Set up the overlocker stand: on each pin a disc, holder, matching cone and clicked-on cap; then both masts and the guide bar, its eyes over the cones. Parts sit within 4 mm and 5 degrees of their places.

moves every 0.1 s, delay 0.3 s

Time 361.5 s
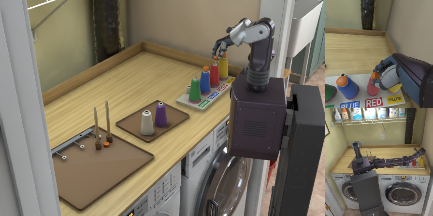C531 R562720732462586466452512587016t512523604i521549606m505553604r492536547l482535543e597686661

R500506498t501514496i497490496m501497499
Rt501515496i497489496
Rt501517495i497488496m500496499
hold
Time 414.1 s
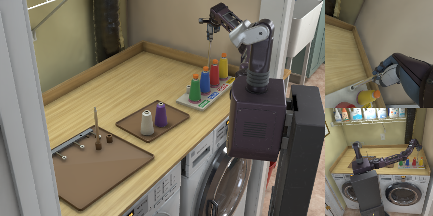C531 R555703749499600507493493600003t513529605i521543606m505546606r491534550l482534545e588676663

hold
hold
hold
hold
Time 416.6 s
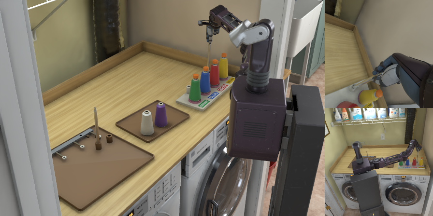C531 R555706748499600507493493600003t513529605i521543606m505546606r491534550l482534545e589677663

R498512500
R498514500499500499500
R498515499
R499514498
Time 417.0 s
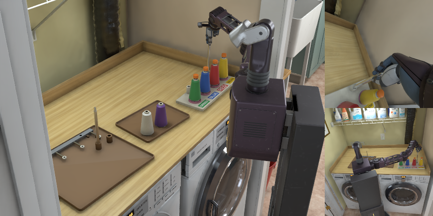C531 R554708748500600506493494600003t513529605i521543606m505546606r491534550l482534545e589677663

R500512498
hold
hold
R499500498
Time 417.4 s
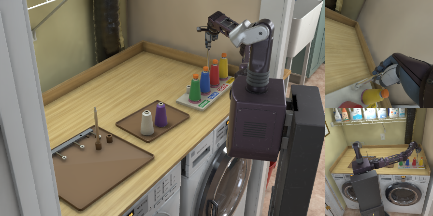C531 R554714749500600505493495600003t513529605i521543606m505546606r491534550l482534545e588677663

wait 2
Rt500504499i499498500m500498499
Rt501500500i500501500m500499500
Rt500498500i500502500m500502500
Rt500496500i501506501m500504500
Rt500490499i501515500m500511499r500500501l500500501
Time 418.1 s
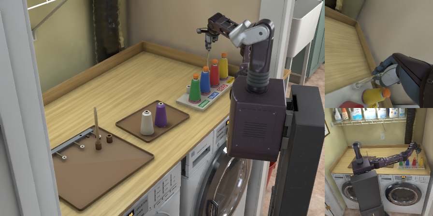C531 R554715748500600505493495600004t513528605i521544606m505547606r491534550l482534545e589677663

Rt500489500i500515499m500513500r500499503l500499502
Rt499494500i499510499m500509500r500499504l501498503
Rt499499500r500500504
Ri499501500m501500500r500500502l500500501
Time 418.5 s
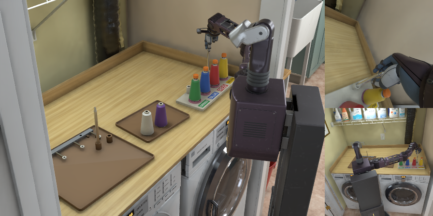C531 R554716749500600505493495600024t513520605i521556606m505556605r491534551l482534546e589677663

Rr500500502l500500501
R500493498r500500501
R499482498l501500501
R498473498500499500500
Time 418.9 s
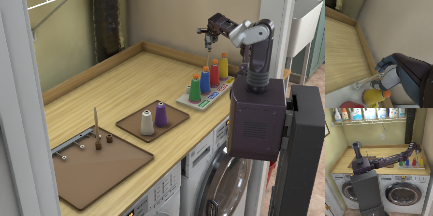C531 R554716749500600505493495600029t512518605i520560605m505560605r491533555l482532548e589677663

R497469498l500501501
R491475494500497499500
R480485489500495500500
R466495482500491500500
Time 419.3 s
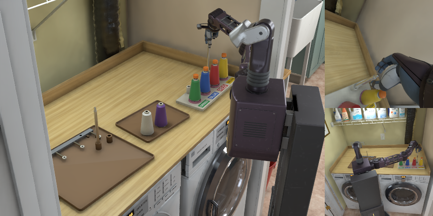C531 R554707749500600505493495600029t512519605i520560605m506559605r492534555l482532549e587677663

R455499475500487500500
R448501469500483500500
R445501466500480500500
R446501464500480500500
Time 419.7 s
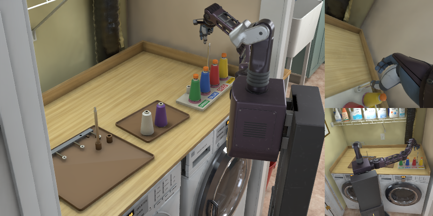C531 R545704744500600505485495599029t512519605i520560605m506559605r492534555l482533550e586676664

R447501463500480500500
R449501461499481501500
R450501459499482501500
R452500457500484501500
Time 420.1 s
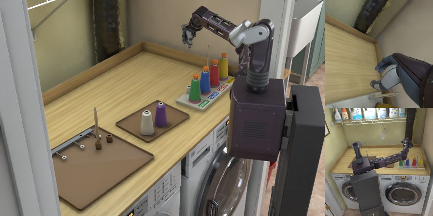C531 R523704730499600506458494591029t512519605i520560605m506559605r492534555l482533550e584677664

R453500455500487500500
R456500455500488500500
R456501453499487500500
R458501451500485501500
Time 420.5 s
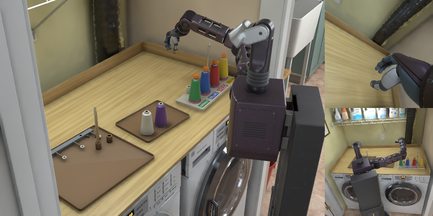C531 R505705715497600505440494580029t512519605i520560605m506559605r492534555l482533550e580678664

R460500450500484501500
R462500448500484500500
R463500447499483500500
R465500445499484500500
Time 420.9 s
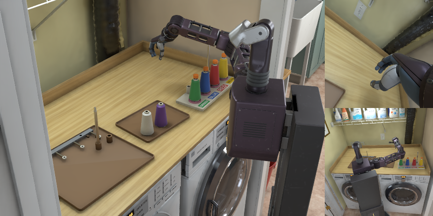C531 R489705698496600505427494568029t512519605i520560605m506559605r492534555l482533550e573679665

R467499445500484500500
R469499444500486500500
R470500444500487500500
R470500443499488501500
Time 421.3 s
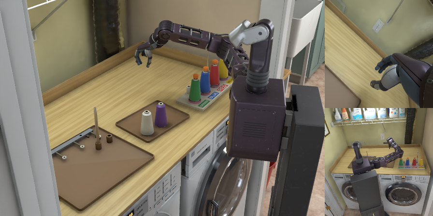C531 R476705678496600503414495551029t512519605i520560605m506559605r492534555l482533550e564680664

R469500443500489501500
R470500444500489500500e468492492
R469499444500487500500e467490489
R470498445500486500500e467489488
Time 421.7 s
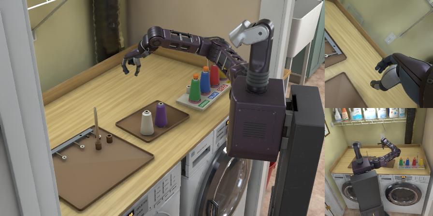C531 R466705659495600502408494538029t512519605i520560605m506559605r492534555l482533550e555682662

R470499443500484501500
R470500444500484501500
R469500443499483501500
R470499445499485500500
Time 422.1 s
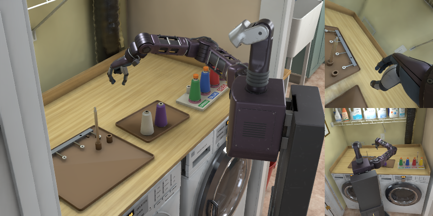C531 R453705636495600502402494520029t512519605i520560605m506559605r492534555l482533550e539679657

R471499447500486500500
R476499454500489501500
R481499464500492501500
R489499477
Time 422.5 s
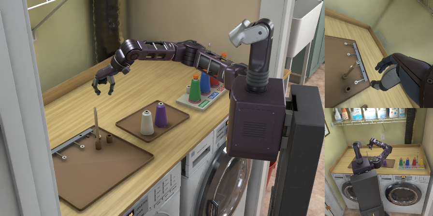C531 R442705616494600500400494500029t512519605i520560605m506559605r492534555l482533550e525680648

hold
hold
hold
hold
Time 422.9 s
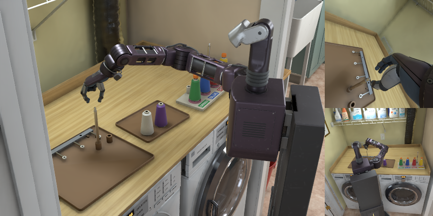C531 R436705606494600499400494493029t512519605i520560605m506559605r492534555l482533550e518680642

hold
hold
R502499498
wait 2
R502500499
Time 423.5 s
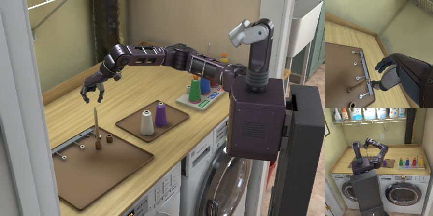C531 R436705606494600499400494493029t512519605i520560605m506559605r492534555l482533550e518680642

hold
hold
R501499498
hold
hold
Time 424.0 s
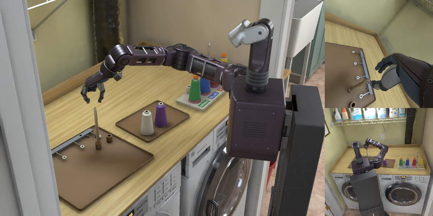C531 R437706606494600499400494493029t512519605i520560605m506559605r492534555l482533550e519680642

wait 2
R501509498e502496503
R502520498501499500500e504500504
R502528498
R502529498
R501524498
R501517498
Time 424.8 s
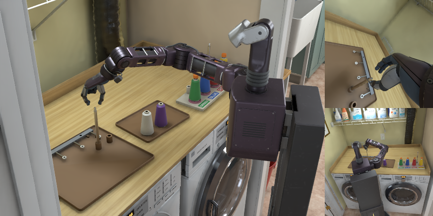C531 R437710606494600500400494493029t512519605i520560605m506559605r492534555l482533550e519680643

R501509498
hold
hold
R501499499
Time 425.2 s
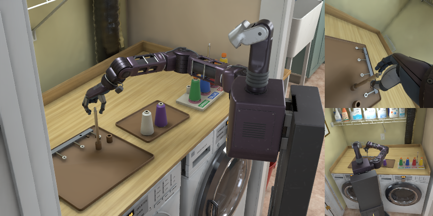C531 R437719606494600500400494492029t512519605i520560605m506559605r492534555l482533550e520684643

hold
Rt500505500i500495500m500495500
hold
Rt500505500i500495500m500494500
Rt500505500i500495500m500494500
Rt500504500i500495500m500494500
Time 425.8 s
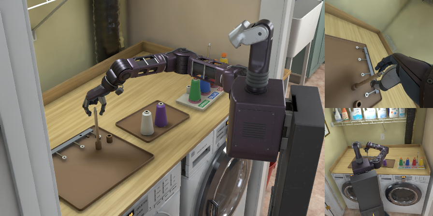C531 R437719606494600500400494492024t512521605i520557605m506557606r492534555l482533550e520684643

Rt500504500i500495500m500494500
Rt500505500i500494500m500494500
Rt500505500i500494500m500494500
Rt500500499i500494500m500499500
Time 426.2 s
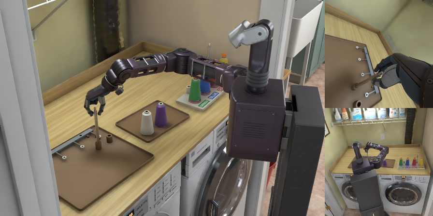C531 R437719606494600500400494492012t513526605i520551605m506550606r492534555l482533550e520684643

Rt500503499i500497500m500497499
Rt501509497i499498498m499496497r500500499l500500499
Rt501509498i499499499m499496498r500500497l500500498
R501496498t500507498
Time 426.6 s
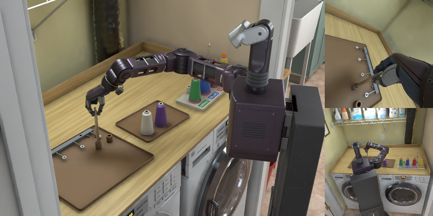C531 R437719606494600500400494492007t513527605i521546606m506547606r492534555l482533550e520684643

R501489498t500506499i499498499l501500498
R501480498i499497499r500501498l501501498
R501473499
R503470501500501500500
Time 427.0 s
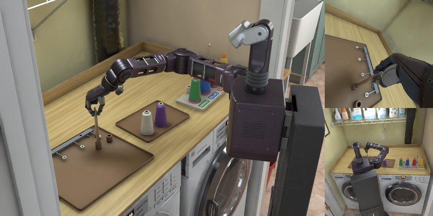C531 R437719606494600500400494492005t513529604i520547606m505546606r492534553l482533548e520684643

R506471505
R514479514500502500500t500507498r500500499
R524488526500503500500l500500499
R533497537500504500500r500501499e536499528
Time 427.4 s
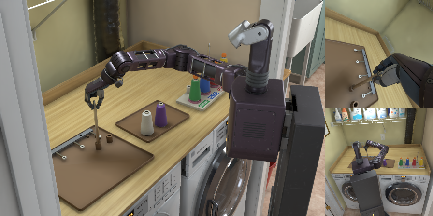C531 R437709606494600500400494493005t513529605i520547606m505546606r492534551l482534546e520679643

R539500544500504500500i499496498r500501499e545498531
R541501547500504500500
R541501547500504500500
R540502547500504499500
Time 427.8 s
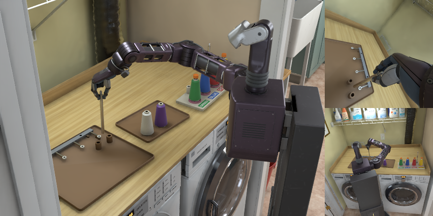C531 R446705617494600500400494497005t513529605i520547606m505546606r492535550l482534546e531678652

R540503547500504499500t499506498i500497499
R539504549500507499500i500498499
R538504549500510500500
R538504549500514500500r500500501
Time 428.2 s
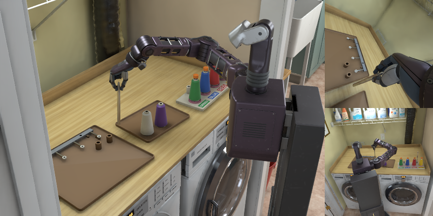C531 R459706633493600500400493501005t513529605i520546605m505546606r492535550l482534545e545679659

R537505549500516500500i499498500
R536505549500518500500
R537505549500518499500
R538503549501518499500
